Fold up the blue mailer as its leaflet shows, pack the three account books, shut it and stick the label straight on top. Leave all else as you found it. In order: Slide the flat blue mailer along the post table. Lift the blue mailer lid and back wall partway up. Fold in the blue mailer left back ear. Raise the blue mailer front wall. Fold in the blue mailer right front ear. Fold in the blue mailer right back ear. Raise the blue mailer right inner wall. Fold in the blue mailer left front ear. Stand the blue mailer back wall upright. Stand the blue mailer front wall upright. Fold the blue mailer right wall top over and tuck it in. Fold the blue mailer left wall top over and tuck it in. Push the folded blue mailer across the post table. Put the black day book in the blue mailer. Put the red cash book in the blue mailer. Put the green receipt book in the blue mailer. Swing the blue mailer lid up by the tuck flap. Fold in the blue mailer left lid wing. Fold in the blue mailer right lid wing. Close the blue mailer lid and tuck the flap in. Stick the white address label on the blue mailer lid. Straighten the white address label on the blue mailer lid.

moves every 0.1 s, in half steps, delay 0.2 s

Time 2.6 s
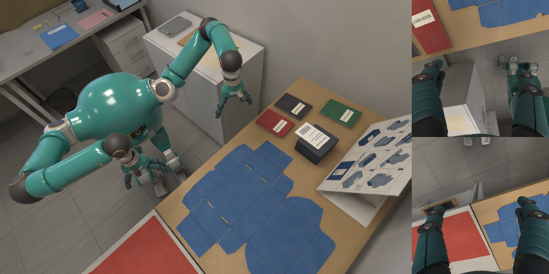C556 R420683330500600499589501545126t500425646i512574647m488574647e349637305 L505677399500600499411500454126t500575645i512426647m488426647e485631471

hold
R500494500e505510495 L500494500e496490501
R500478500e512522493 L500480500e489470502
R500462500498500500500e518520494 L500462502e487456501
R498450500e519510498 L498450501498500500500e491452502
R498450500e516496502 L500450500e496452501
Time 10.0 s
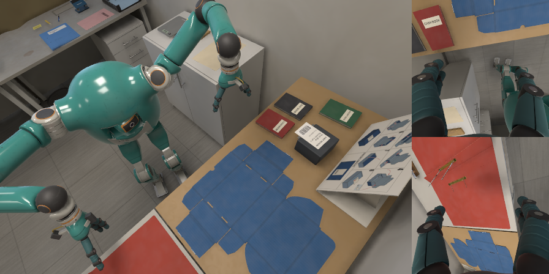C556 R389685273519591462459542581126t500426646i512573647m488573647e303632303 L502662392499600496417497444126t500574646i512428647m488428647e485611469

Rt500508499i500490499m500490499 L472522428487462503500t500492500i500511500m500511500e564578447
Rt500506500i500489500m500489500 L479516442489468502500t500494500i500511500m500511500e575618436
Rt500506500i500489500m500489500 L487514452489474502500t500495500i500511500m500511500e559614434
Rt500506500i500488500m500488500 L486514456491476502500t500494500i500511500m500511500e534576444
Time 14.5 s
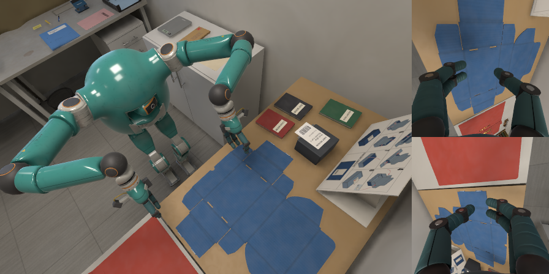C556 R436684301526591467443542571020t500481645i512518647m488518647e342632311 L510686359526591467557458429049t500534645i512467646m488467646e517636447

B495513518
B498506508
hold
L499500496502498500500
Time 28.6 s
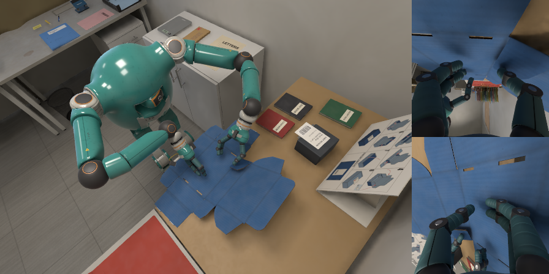C556 R466713346546576454447565554019t500481645i512517647m488517647e387652320 L495710359453571447575500433062t500540646i512461647m488461647e520673465

hold
Ri500508502 L502502499
L502504499t500502500
hold
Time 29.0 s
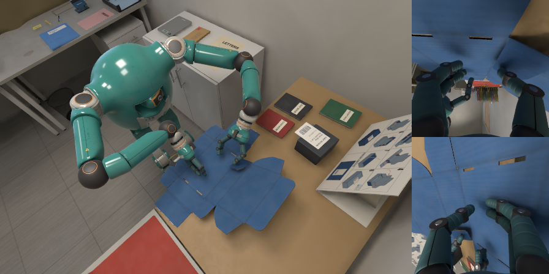C556 R466713346546576454447565554020t500481645i512517646m488518646e387652320 L495711359453571447575500433062t500540645i512461647m488461647e520673465

hold
Lt500501501
hold
R498510500m500504501e505492503 Lt500501501
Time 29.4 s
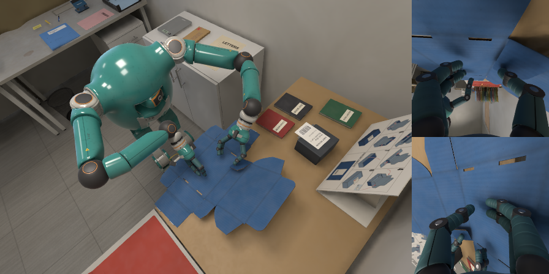C556 R466713346546576454447565554020t500481645i512518646m488518646e387652320 L495711359453571447575500433062t500541645i512461647m488461647e520674465

Rm500504502e511468507
Re514454510 Lt500501500
R500510500e516450512
Re517450514
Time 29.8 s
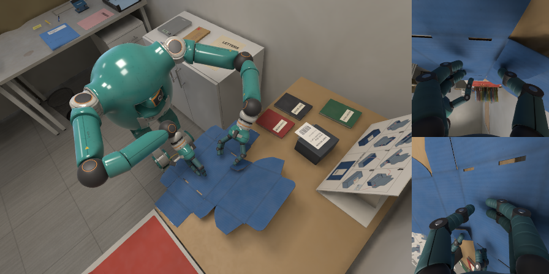C556 R466713346546576453447566554020t500481645i512518646m488518646e388648321 L495711359453571447575500433063t500541646i512461647m488461647e520673465

R500510500e519456517
Re510480509
hold
Ri500508502
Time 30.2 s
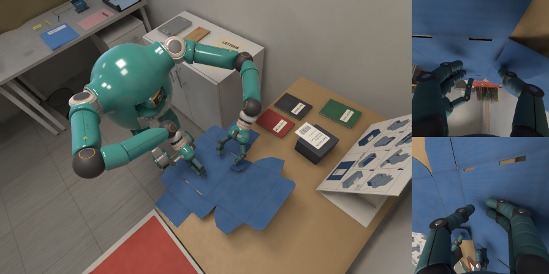C556 R466713346546575453447566553019t500481645i512517647m488517647e392637324 L495711359453571447575500433063t500542646i512461647m488461647e520674465

hold
Rm500505501 Lt500500499
L500500500504496501500i500501500m500501500
L492494506518478502500t500496500i500503500m500503500
L485490511533460502500t500492499i500506499m500506499
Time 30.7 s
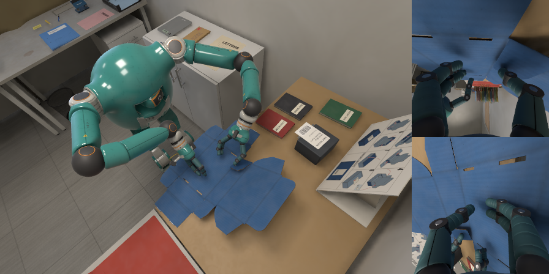C556 R466713346546575453447566553019t500481645i512517647m488517647e392636324 L495711359453571447575500433063t500541646i512461647m488461647e520674465

L483486512539452501500t500488499i500509499m500509499
Ri500509502 L481488512541452502500t500487498i500511498m500511498
L482492506541452502500t500488498i500510499m500510499
L482496498539452501500t500506501i500496501m500496501
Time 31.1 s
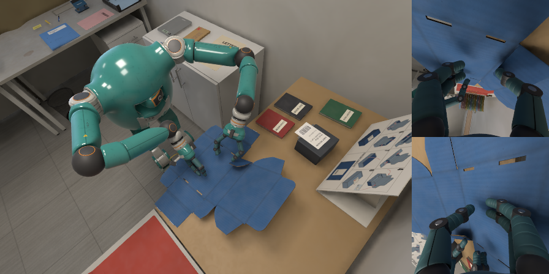C556 R466713346546575453447566553019t500481645i512517646m488518647e392636324 L492709361465581452588512455051t500534645i512466646m488466646e521666464

Rm500506501 L482500490539452501500
L483504484539450501500t500509502i500493501m500493501
Rm500506502 L484508480537450501500t500512501i500490500m500490500
L486512482536450496500t500508500m500492500
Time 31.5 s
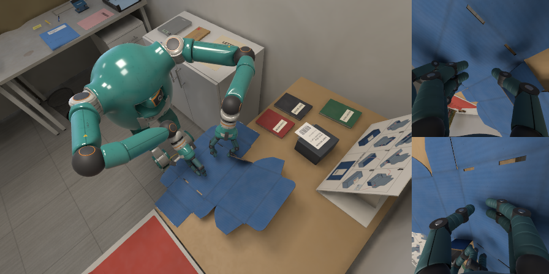C556 R466713346546575453447566553020t500481645i512518646m488518646e392636324 L488708362479592468598520494046t500532645i512469646m488469646e520659453

L489516485531448491500t500506500
Ri500509503 L493520486528448488500
L495524488524452487500
R492506508502500500500t500497500i500512502m500509501 L495528488519460488500
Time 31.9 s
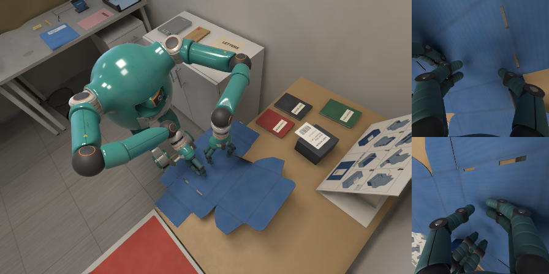C556 R466713346546575453447566554020t500481645i512518646m488518647e392636324 L485710358490599487592514536065t500542645i512460646m488460646e514656438

R467492535507498506500e498484501 L498532493510476494500
R440480562511496513500t500495500i500515501m500512501e491470502 L500532498502492499500e495508495
R422482576513494515500i500513501m500508500e489472502 L501524502e500508500
R414494576515496514500t500494500i500503499m500502499e493484502
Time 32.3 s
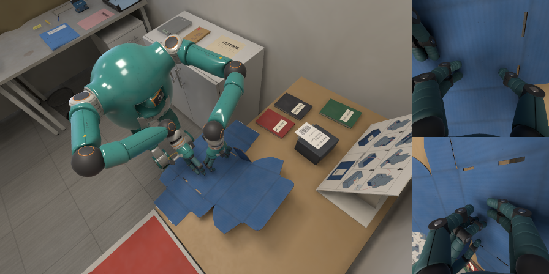C556 R464713349545577455445564555026t500479645i512521647m488522647e391635324 L484716356500600500579500561066t500542645i512459646m488459646e508656429

R410500575515496516500t500496500i500496499m500499499e498488501 Li500500501
R421502574513494513500e511476513 Lm500499501
R453514550507496506500i500496499m500499500e536422548 Lt500499501
R488522516500500498500m500499500e552382584
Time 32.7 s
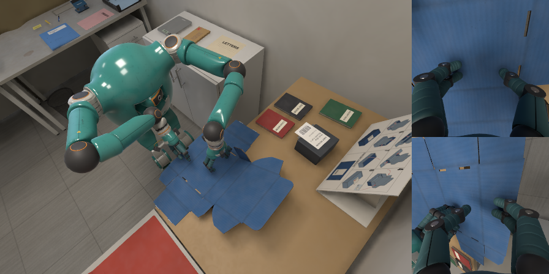C556 R445710365538586465437552558039t500473645i512531647m488528647e390630325 L484716356500600499579501562066t500543645i512460646m488460646e508656429

R500526498495500497500e555394595 Li500499502
R501526494495500497500e552438582 Li500499502
R499528496495502495500e546476556 Lt500499501
R501526496495502495500e538508532 Lm500499501
